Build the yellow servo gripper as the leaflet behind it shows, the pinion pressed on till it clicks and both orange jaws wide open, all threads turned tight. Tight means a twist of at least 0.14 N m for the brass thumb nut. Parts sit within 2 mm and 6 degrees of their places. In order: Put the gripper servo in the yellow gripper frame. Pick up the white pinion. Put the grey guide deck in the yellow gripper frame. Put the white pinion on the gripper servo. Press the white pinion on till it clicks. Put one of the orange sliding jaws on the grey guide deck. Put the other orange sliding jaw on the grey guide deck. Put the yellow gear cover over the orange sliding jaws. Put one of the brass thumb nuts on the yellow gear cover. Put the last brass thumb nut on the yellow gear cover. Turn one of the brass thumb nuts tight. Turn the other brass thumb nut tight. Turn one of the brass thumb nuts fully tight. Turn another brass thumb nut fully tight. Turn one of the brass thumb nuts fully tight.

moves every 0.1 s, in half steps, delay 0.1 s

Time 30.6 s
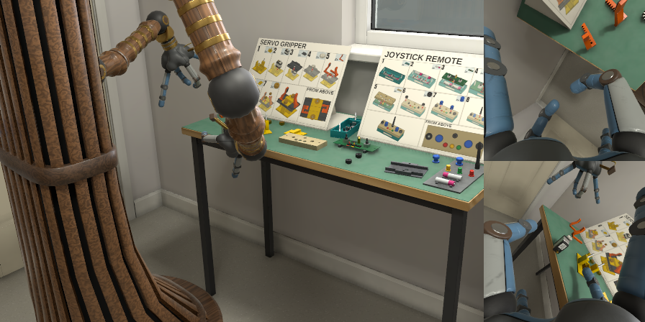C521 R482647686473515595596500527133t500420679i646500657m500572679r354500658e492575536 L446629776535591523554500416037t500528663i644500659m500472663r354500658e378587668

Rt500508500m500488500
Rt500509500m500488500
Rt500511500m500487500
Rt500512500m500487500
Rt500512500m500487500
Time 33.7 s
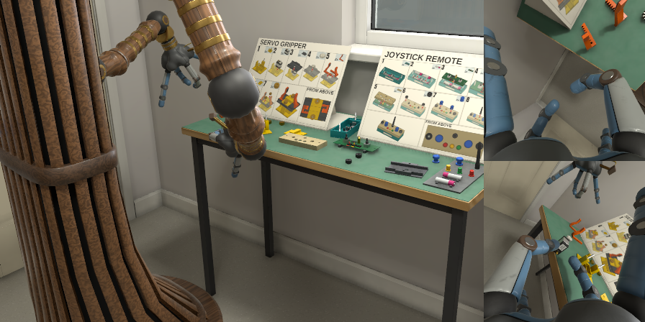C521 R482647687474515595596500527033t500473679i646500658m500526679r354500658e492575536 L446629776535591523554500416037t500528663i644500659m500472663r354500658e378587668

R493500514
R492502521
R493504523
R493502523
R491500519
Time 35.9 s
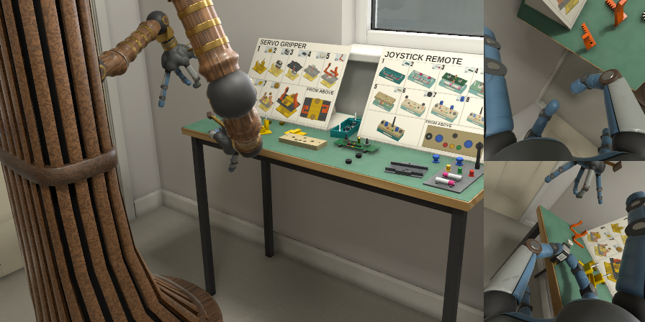C521 R479648696474515595596500527014t500483677i635500666m500516677r364500666e491577544 L446629777535591523554500416037t500528663i644500659m500472663r354500658e378587668

Ri492500505r508500505
Ri492500505r508500505
Ri491500505r508500505
R499496498t500518489i491500504
R500492500499502498500
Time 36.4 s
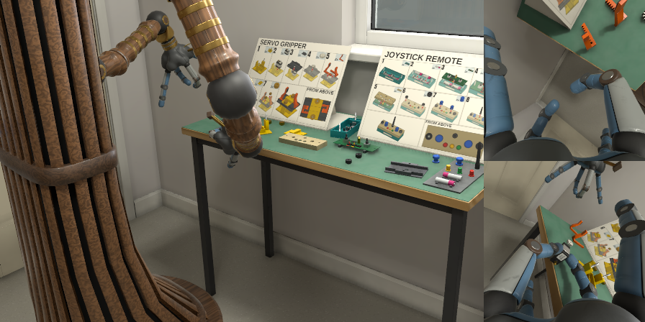C521 R479648696474515595596500527014t500483678i622500674m500516677r376500674e491577544 L446629777535591523554500416037t500528663i644500659m500472663r354500658e378587668

R499486503495506498500
R500482504490510498500
R500480504483516497500
R500482504476520496500
R501482506474522496500
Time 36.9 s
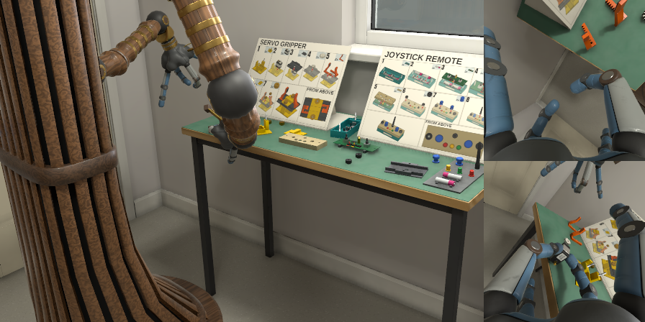C521 R480645697481523596598500519014t500483678i616500676m500516677r379500676e491576539 L446629777535591523554500416037t500528663i644500659m500472663r354500658e378587668

R502482505474524496500
R501482506472522497500
R503482507471518498500
R507484510470512501500e542492534
R507484510468508501500e535494543
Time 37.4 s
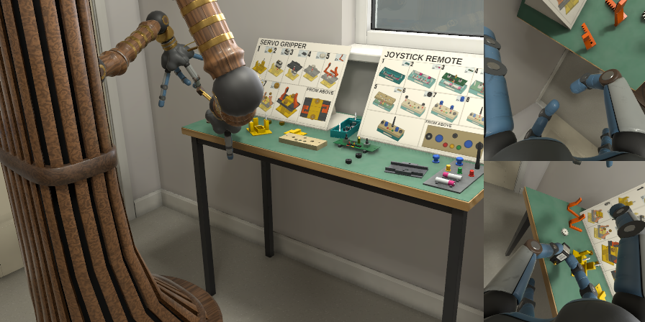C521 R481641699501548588600500499014t500483678i616500676m500516677r379500676e496574539 L445629777535591523554500416037t500528663i644500659m500472663r354500658e378587668

R507482510465506500500e521502547
R507482510463504501500e494514549
R509482511462500499500e460528551
R509480511462492499500e429538556
R508484507470488501500e420538556
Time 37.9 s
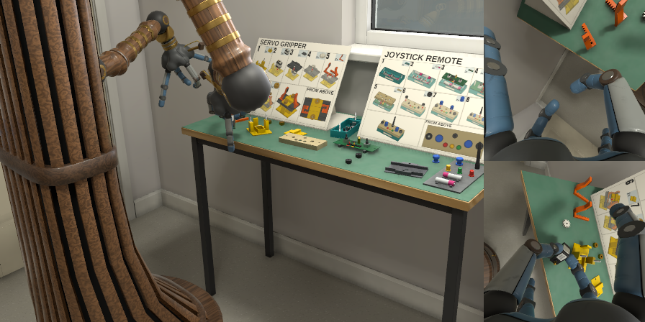C521 R484638701504574567600500495014t500483678i616500676m499516677r380500676e497576551 L446629777535591523554500416037t500528663i644500659m500472663r354500658e378587668

R506488504478488499500e429530547
R505492502484488498500e434524543
R506492504486488498500e428522546
R506492504486488498500e418520552
R505492502486488498500i499500501m501475484r500500499e401518562
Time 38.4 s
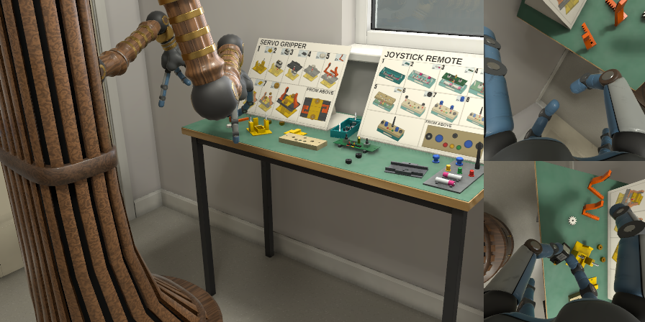C521 R486635702496587549600500508014t500483678i616500676m500516677r380500676e478584564 L446629777535591523554500416037t500528663i644500659m500472663r354500658e378587668

R504494500485490496500e384514573
R504494500487490495500r501500500
R502494499488490497500r504500502
R502496499488492497500
R503494501489492494500e423484572
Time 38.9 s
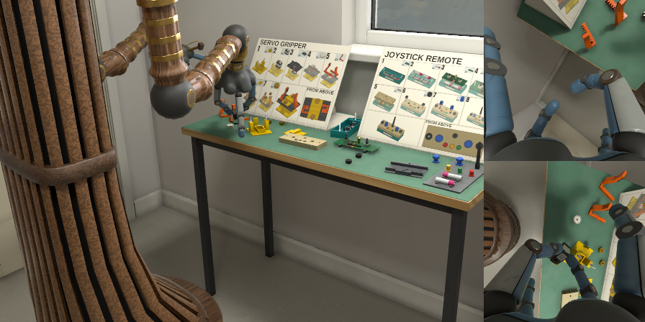C521 R487634702492592537598500520014t500483678i615500677m500516677r381500676e450587582 L445629777535591523554500416037t500528663i644500659m500472663r354500658e378587668

R504492500489492494500
R504492500487490495500e457482561
R505494502487490495500e466480560
R503492503489490494500e470480555
R508490503485476491500e473474567
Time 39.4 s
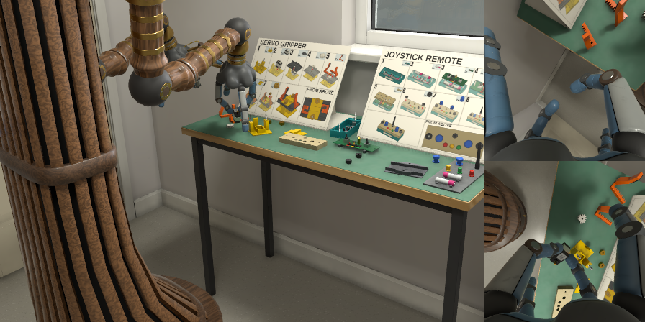C521 R487632703492596526596500530014t500483678i615500677m500516677r384500677e437582599 L445629777535591523554500416037t500528663i644500659m500472663r354500658e378587668

R512488503478458490500e483468583
R517488503482446489500e503474569
R519490502489438490500e519486542
R518494501492436493500e525492526
R515494500495438494500e524494520 L500496496
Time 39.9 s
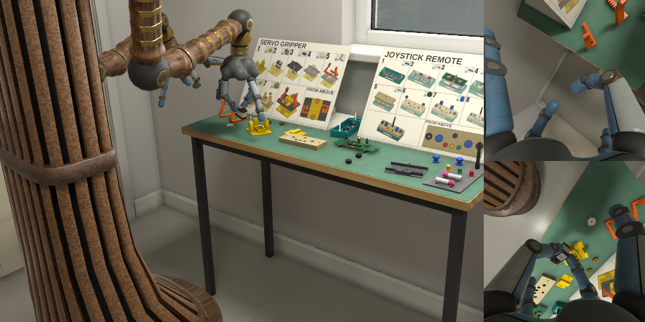C521 R491630704493599508575500566014t500483678i615500677m500516677r384500677e435577614 L445629777535591523554500416037t500528663i644500659m500472663r354500658e378587668

R515494500497438493500e522498514
R516496502499438492500e522498510
R514496502499438492500e520500506
R513494501499436492500e519500502
R514494498500436491500e518504496
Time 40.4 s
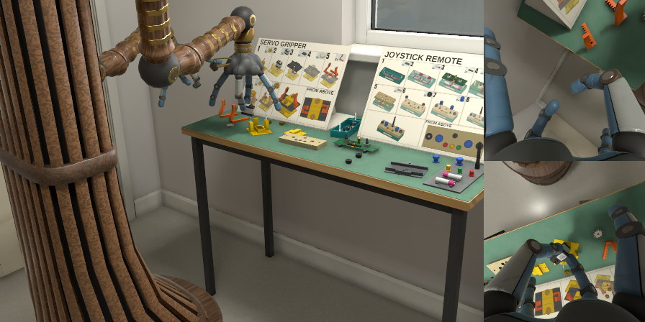C521 R496629704497600501522500597014t500483678i615500677m500516677r384500677e441576617 L445629777535591523554500416037t500528663i644500659m500472663r354500658e377587668

R515494500500438491500e517504494
R517496499503438492500e516506493
R514496498503436492500
R513498499504436494500
R513500499504436494500
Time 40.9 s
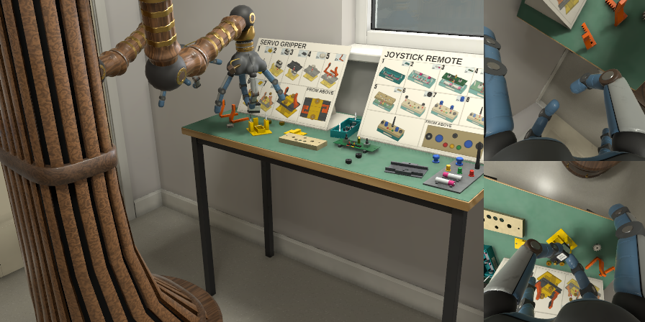C521 R500628704505600502461500592014t500483678i615500677m500516677r384500677e446578614 L445629777535591523554500416037t500528663i644500659m500472663r354500658e377587668

R514500496504436494500
R513500499505436496500
R513500499505436498500
R512500497505436498500
R514500496505436498500
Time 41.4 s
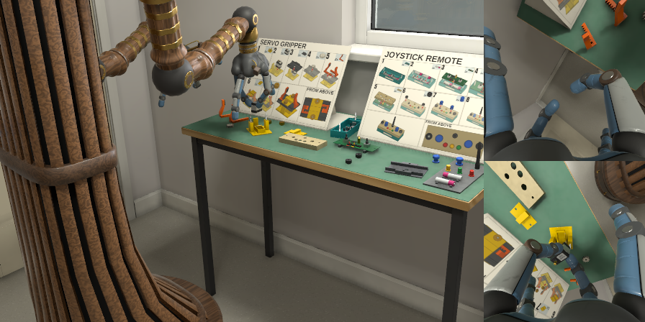C521 R504629705505599509414500551014t500483678i615500677m500516677r384500677e451580609 L445629777535591523554500416037t500528663i644500659m500472663r354500658e377587668

R514502496505436498500
R513502499506438499500
R513502499506440499500
R510510498506450499500t500519488m500476485
R507524497504464500500
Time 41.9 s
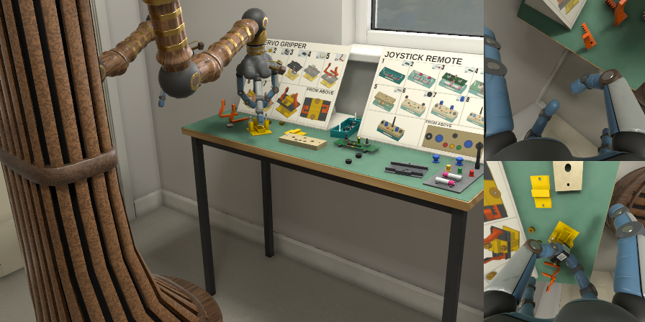C521 R507630705499599515400501491014t500483678i615500677m500516677r384500677e456581606 L445629777535591523554500416037t500528663i644500659m500472663r354500658e377587668

R505536498503480501500
R501544497
R500540496
R500528496
R499512498502500499500
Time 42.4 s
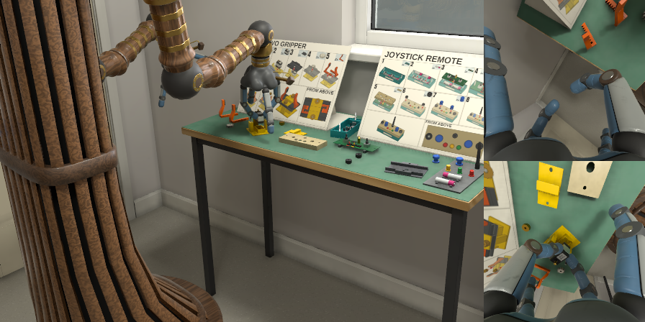C521 R508640705496599517404500474014t500483678i615500677m500516677r384500677e457582605 L445629777535591523554500416037t500528663i644500659m500472663r354500658e377587668

R499502498
hold
R501498497500500500500
hold
hold
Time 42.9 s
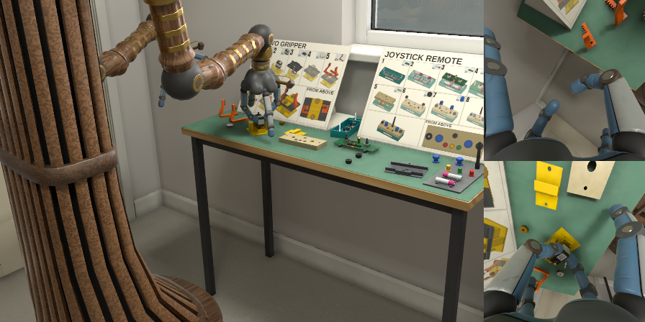C521 R508642705496598517404501473014t500483678i615500677m500516677r384500677e457582604 L445629777535591523554500416037t500528663i644500659m500472663r354500658e377587668

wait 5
R500498496500498500500
R499500498
R499504498
R499506498500498500500
R499506498
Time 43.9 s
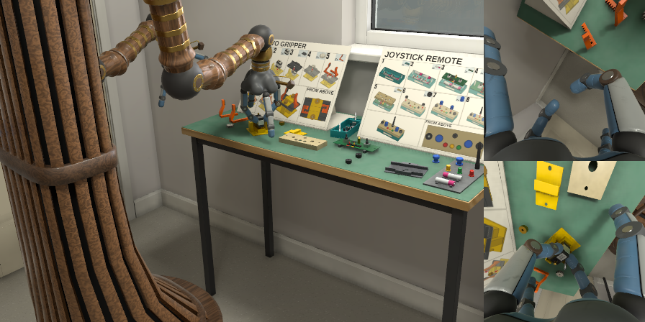C521 R508643705496599517404501472014t500483678i615500677m500516677r384500677e457582604 L445629777535591523554500416037t500528663i644500659m500472663r354500658e377587668

R499508498
R499508498
R499508498
R499508498
R499510498
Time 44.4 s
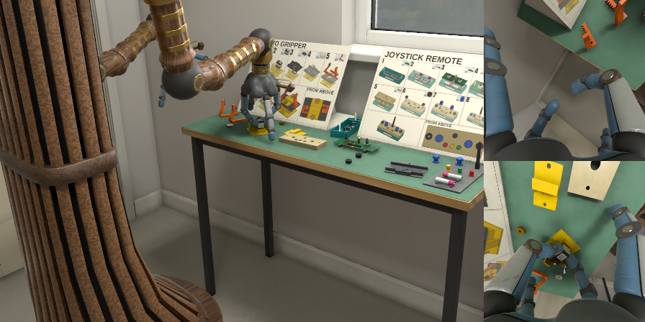C521 R508645705496599516404501472014t500483678i615500677m500516677r384500677e457582604 L445629777535591523554500416037t500528663i644500659m500472663r354500658e377587668

R501508497
R501506497
hold
R498500496
hold
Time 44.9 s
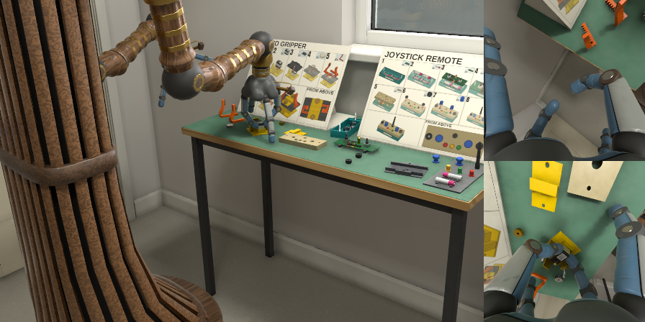C521 R508647705496599517404501472013t500483677i615500677m500516677r384500677e457582604 L445629777535591523554500416037t500528663i644500659m500472663r354500658e377587668

hold
Rt500516491m501479488
Rt500507496m500491495
Rt500499500m500501500
Rt500499500
Rt500499500m500501500
hold
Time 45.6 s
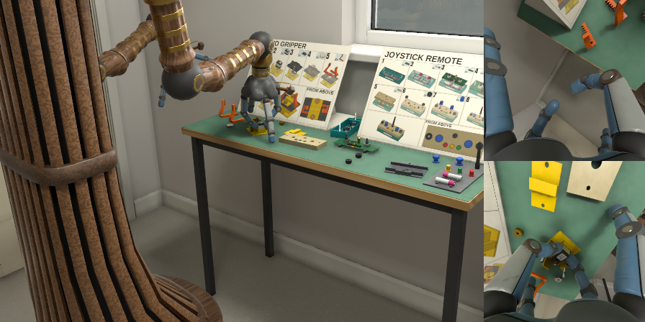C521 R508647705496599517404501472018t500481678i615500677m500518678r384500677e457582604 L445629777535591523554500416037t500528663i644500659m500472663r354500658e377587668

hold
Rt500500499
Rm500500499
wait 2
R499492498e494496511
R499484498
R499474498
R501468497
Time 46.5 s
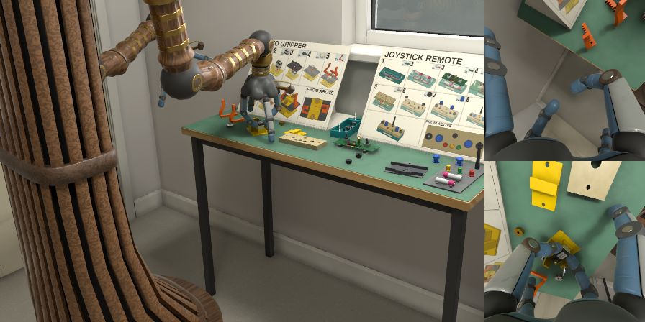C521 R508646705496598517404501472019t500480677i615500677m500519677r384500677e456582605 L445629777535591523554500416037t500528663i644500659m500472663r354500658e377587668

R501472497i504500498r496500498
R501480497t500499501i516500491m500502501r484500491
R501490497t500498501i517500491r480500488
Rt500498501i517500490m500503502r481500487
Ri514500490r485500489
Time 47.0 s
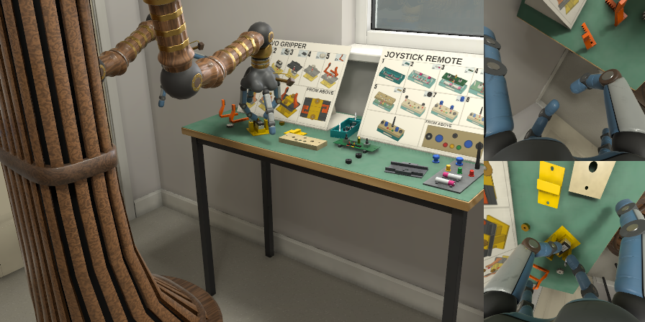C521 R508640705496599517404501472021t500480678i628500671m500520677r371500670e457581605 L445629777535591523554500416037t500528663i644500659m500472663r354500658e377587668

Ri512500490r490500492
Ri509500493r494500495
hold
Ri502500498r498500499
hold
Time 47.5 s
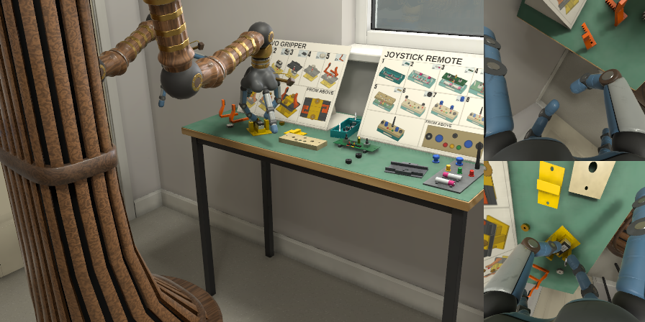C521 R508640705496599517404501472024t500478678i646500658m500522679r355500658e457581605 L445629777535591523554500416037t500528663i644500659m500472663r354500658e377587668

R499496498i501500499
R501490497498502501500i503500497
R506484493498508501500i503500497
R518480481497528499500i504500496
R530480469493550499500i503500497
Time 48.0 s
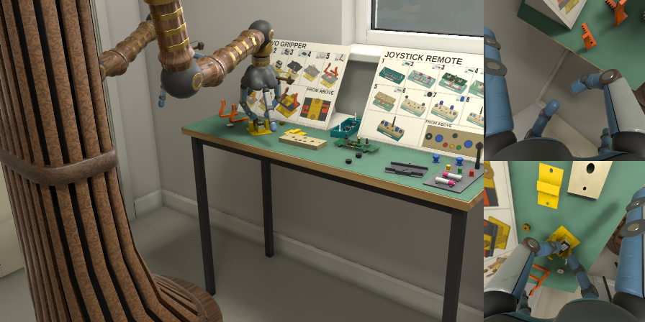C521 R509638705496599516403500474024t500478678i642500661m500522679r354500658e457581606 L445629777535591523554500416037t500528663i644500659m500472663r354500658e377587668

R538486458489566500500i503500497
R547490454487578501500
R550494451486582502500i503500497e500492524
R552494450486582504500i503500497 L502498495
R550492451488582508500i506500494 L510500484499502503500
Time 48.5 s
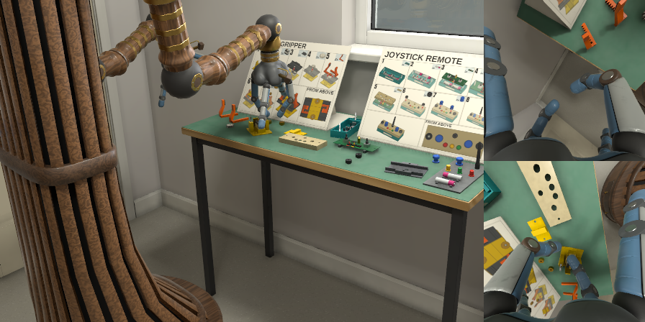C521 R520635694503600506408500539024t500478678i640500663m500522679r354500658e457581607 L445629777535591523554500416037t500528663i644500659m500472663r354500658e377587668

R552492450489582509500 L523504468496502506500
R554494449491582509500i507500494 L541508446494504511500
R554494449492582510500e513482538 L555512427491508515500
R552492450495582513500i503500497e516480539 L560514420489508518500
R549492449497582512500i503500497e519482533 L560514420489508518500
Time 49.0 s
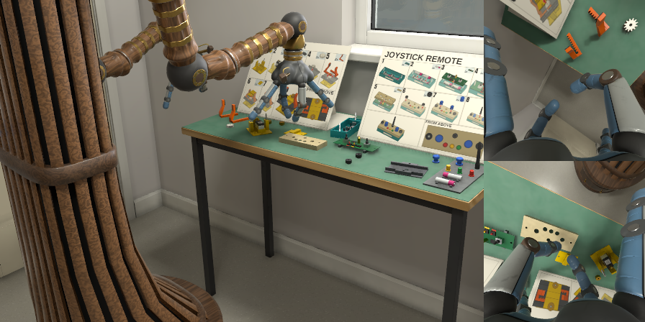C521 R535633679494600498465500594024t500478678i643500660m500522679r354500658e460578614 L454631765529594517551500414037t500528663i644500659m500472663r354500658e378587667

R553494447499582512500i503500497e521484528 L562514419490508518500
R553492447501582513500e521486528 L561514417490508518500
R550492446503582512500e520486524 L561514417489508518500
R550494446505582511500i505500496e518488520 L560514420489508518500
R550494446507580510500e515488518 L557516426490508518500
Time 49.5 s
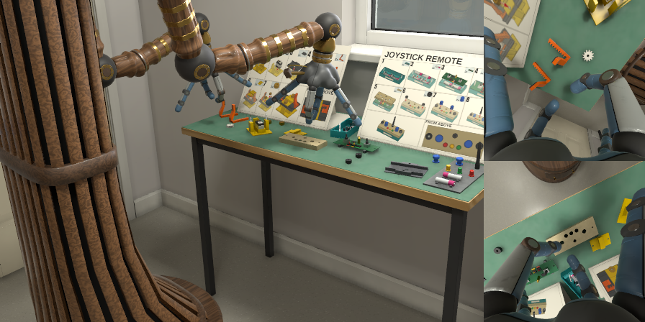C521 R549631666482598509544500590024t500478678i643500660m500522679r354500658e465574621 L470636742512599506544500410037t500528663i644500659m500472663r354500658e387586666

R549494447508580507500i502500498e510488517 L549522434491506515500
R549492447510582507500e504488518 L532532455495504509500
R547492448511582504500e500488520 L516540477498502505500
R547492448512582501500e495488522 L503536492
R546492451512582501500e491484528 L499524498
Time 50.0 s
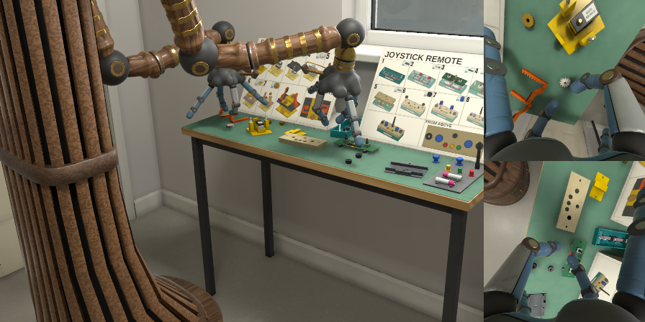C521 R563630651490595530595501530024t500478678i646500657m500522679r354500658e466571626 L481644727500600501540501408037t500528663i644500659m500472663r354500658e396584666

R545494449511582500500e487480534 L497510499
R545494449511582495500e483476541 L497502499
R546492451510582493500e479470547
R547492453509582491500e481462550
R545492453507582490500e482456557
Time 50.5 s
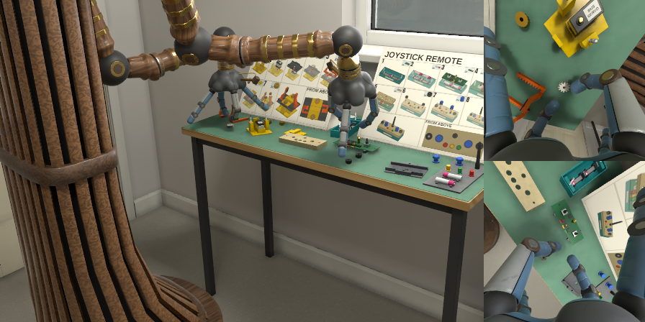C521 R578628638520590538588501452024t500478678i646500657m500522679r354500658e463565636 L481648727500600500540500408037t500528663i644500659m500472663r354500658e396584666

R545492453506582489500e483448560
R546492455503584488500
R548492456501584487500
R548492456498584486500
R546492457497582484500
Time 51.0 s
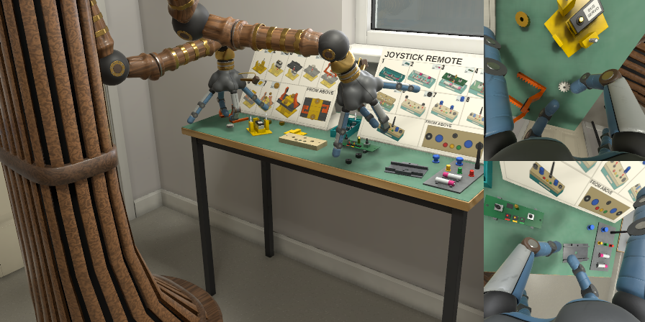C521 R592627624551585515526502403024t500478678i646500657m500522679r354500658e462549653 L481648727500600500540500408037t500528663i644500659m500472663r354500658e396584666

R542492466496568486500
R536490473493556490500
R532490474491552491500
R528490479494544492500
R525492482495534494500
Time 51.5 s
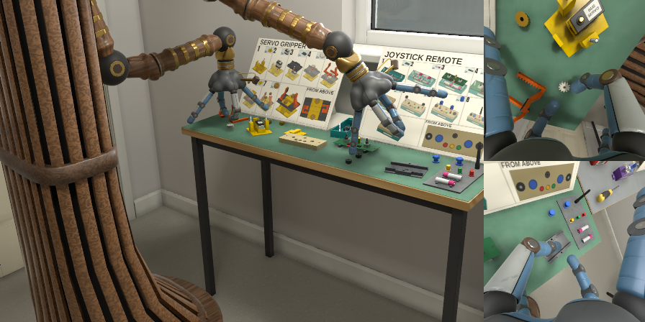C521 R603626612557579477463500407024t500478678i646500657m500522679r354500658e478523667 L481648727500600500540500408037t500528663i644500659m500472663r354500658e396584666

R519492489497522497500
R511490500497508499500
hold
hold
hold
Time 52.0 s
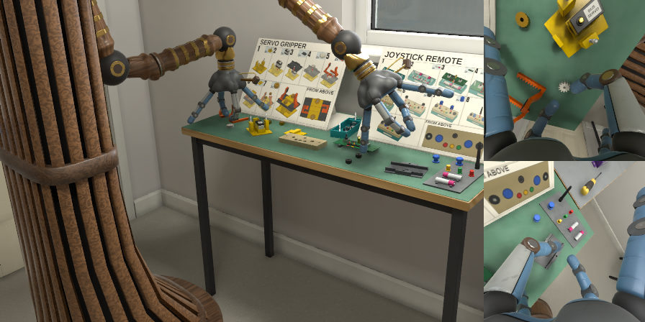C521 R606625610554577466447500415024t500478678i646500657m500522679r354500658e494505668 L481648727500600500540500408037t500528663i644500659m500472663r354500658e396584666

hold
hold
hold
R498498496
R498498495
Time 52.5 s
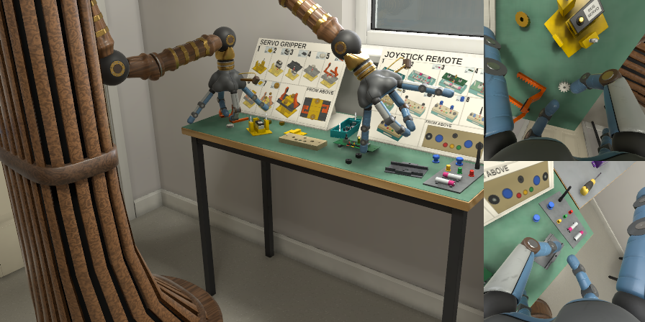C521 R607625610554577466447499415024t500478678i646500657m500522679r354500658e495505668 L481648727500600500540500408037t500528663i644500659m500472663r354500658e396584666

R496498495
hold
hold
Rt500497500i502500498m500504500r497500497
Rt500490498i499500500m500507500r499500499
Ri486500511m500507500r514500511
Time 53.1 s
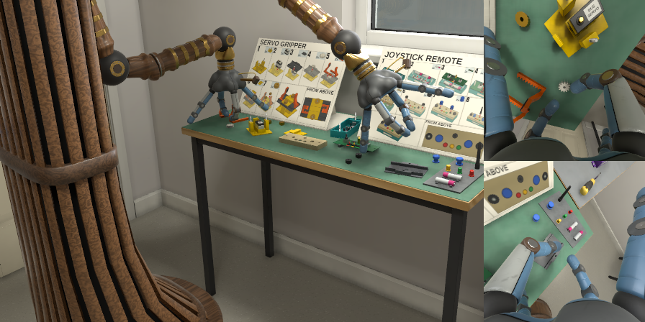C521 R606625610554577466447499415025t500478678i646500657m500523679r354500657e494506668 L481648727500600500540500408037t500528663i644500659m500472663r354500658e396584666

Rt500488500m500507500r514500511
Rt500483502i485500510m500507499r514500511
Rt500483502i485500510m500507499r515500510
Ri484500509m500507499r515500509
Ri484500508m500509500r516500509
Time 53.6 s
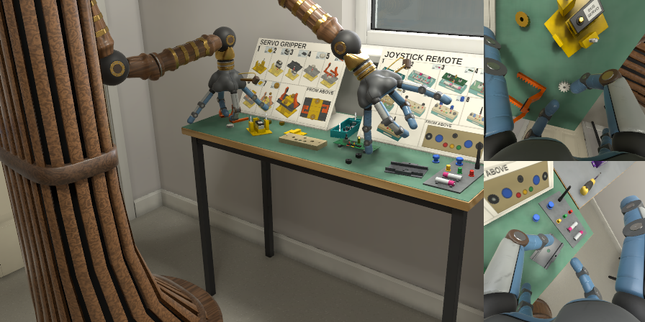C521 R606625610554577466447499415058t500455679i628500670m500533678r370500670e494506668 L481648727500600500540500408037t500528663i644500659m500472663r354500658e396584666

Ri484500507m500510501r516500508
Ri483500506m500511501r517500507
Ri483500506m500509501r517500506
Ri483500505r517500505
Ri483500504r517500504
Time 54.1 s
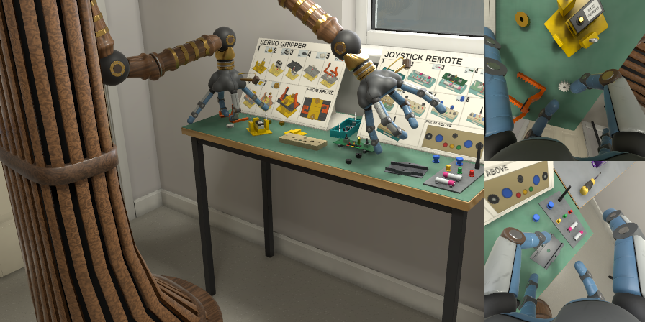C521 R606625610554577466447499415077t500451679i603500682m500547678r396500682e494506668 L481648727500600500540500408037t500528663i644500659m500472663r354500658e396584666

Ri483500503r517500504
Ri483500502r517500503 L497504499
Ri483500501r518500502 L499512498
Ri483500501r518500501 L499522498
Ri483500500r518500500 L498526501500502500500
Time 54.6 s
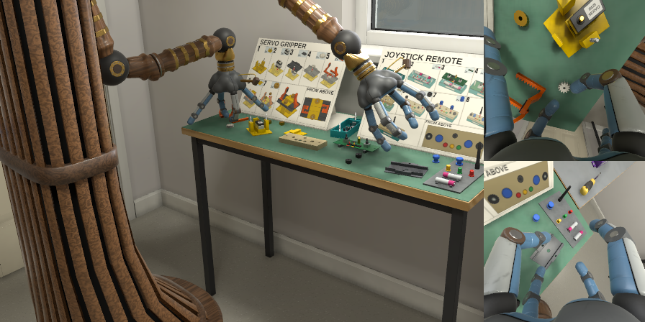C521 R606625610554577466447499415079t500451679i576500686m500550679r422500688e494506668 L481649727500600500540500408037t500528663i644500659m500472663r354500658e396584666

Ri484500499r517500499 L498524501
Rr517500499 L499520498
Ri492500498r517500498 L499512498
Ri494500498r517500497 L497506499
Ri494500498r517500496
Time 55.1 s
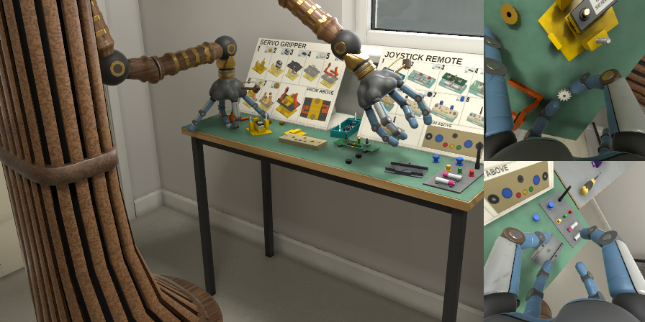C521 R606625610554577466447499415079t500451679i555500685m500550679r449500687e494506668 L481656727500600500539500408037t500528663i644500659m500472663r354500658e396584666

Ri494500498r517500495
Ri495500498r516500495
Ri496500497r516500494
Ri496500497r515500493 Lt500497500i502500498m500503500
Ri496500497r515500493 Lt500495500m500508500
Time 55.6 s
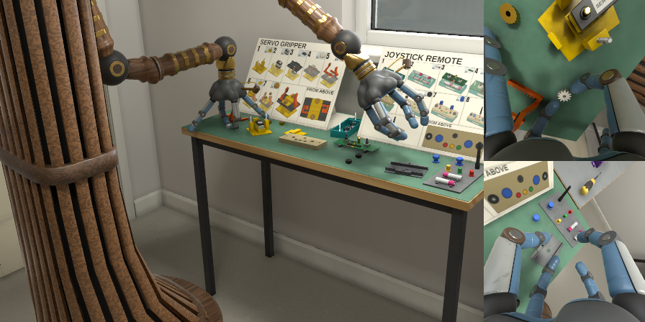C521 R606625610554577466447499415079t500451679i547500682m500550679r475500680e494506668 L481656727500600500539500408037t500528663i644500659m500472663r354500658e396584666

Ri497500498r515500492 Lt500495500m500505500
Rr514500491 Lt500495500m500505500
Rr514500491 Lt500495500m500505500
Rr513500490 Lt500499499m500502499
Rr512500490 L499500498t500498498i501500499m500504497r503500503
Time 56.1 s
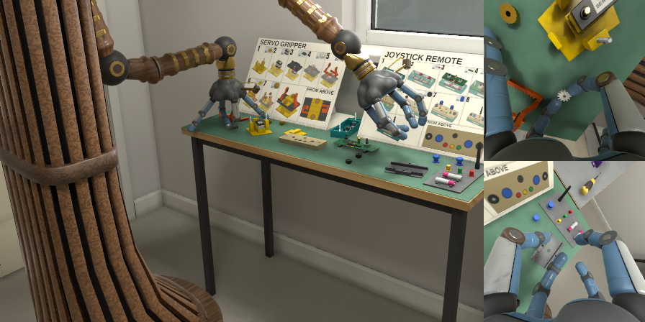C521 R606625610554577466447499415079t500451679i543500679m500550679r497500668e494506668 L481656727500600500539500408023t500521663i643500660m500479663r354500658e396584666

Rr512500489 L499502498t500497496i497500503m500507494r508500506
Rr511500489 Lt500496497i493500506m500507495
Rr511500488 L497502499i491500507r508500506
Rr510500488 Lt500496498i492500506m500506497r508500506
Rr509500487 L497504499i492500505r508500505
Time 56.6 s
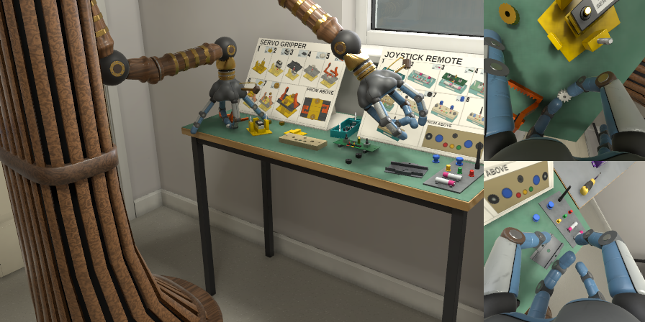C521 R606625610554577466447499415079t500451679i542500679m500550679r515500651e494506668 L481656727500600500539500408021t500521662i638500665m500480661r363500664e396584666

Rr508500488 Li493500505r508500505
Rr506500490 Li492500506r508500505
Rr503500492 Lr508500505
Rr502500494 Lr509500505
Rr501500494 Li494500504r508500504
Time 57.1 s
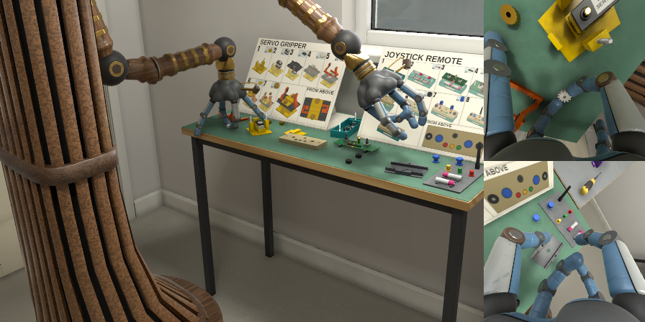C521 R606625610554577466447499415079t500451679i542500679m500550679r527500634e495506668 L481656727501600501539500408021t500521662i635500667m499480662r375500673e395584666

Rr500500494
Rr500500495 Li494500504r504500502
Rr500500495
Rr500500495 Li492500505m501506497
R498500496r500500495 L497502499
R498510496r500500495 L497494499
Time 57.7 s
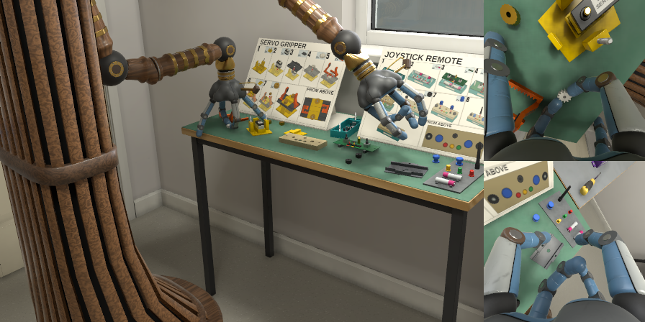C521 R606625610554577466447499415079t500451679i542500679m500550679r527500623e495506668 L481656727501600501539500408021t500521662i635500667m500480662r381500676e395584666

R497522497r499500495 L497482499
R497540497r499500495 L497466499i492500505m500507496
R497556497r499500495 L500452500i492500505
R497562497502500499500 L500446500
R497564497 L498446501
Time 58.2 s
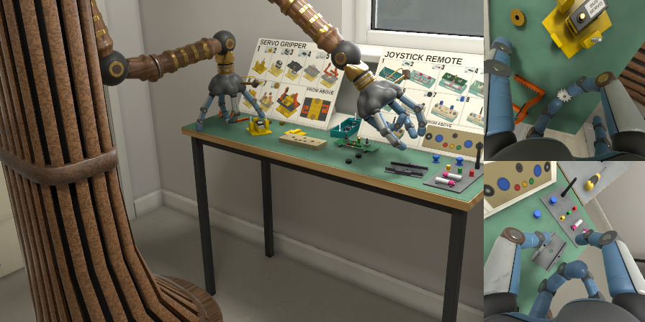C521 R606634609554577465447499415079t500451679i542500679m500550679r526500615e498510665 L481650727501600500539500408021t500521662i625500673m500480662r384500677e396584666

R497558499 L484448507
R497546499 L468452517498498501500
R497532499 L447458528
R497522499e537498479 L432464535497498503500
R497514499e526500484 L439472530
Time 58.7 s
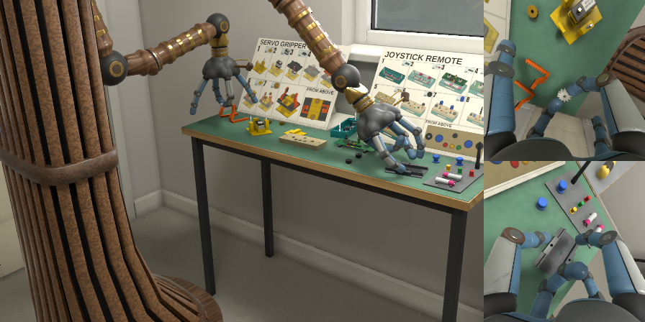C521 R606649609554577466447500415079t500451679i542500679m500550679r526500614e508513658 L475636731501600500540500408021t500521662i622500675m500480662r384500677e394584666

R497506497e517500490 L459482521
R497502497500500500500e512498492 L478492510
Re513496494
hold
hold
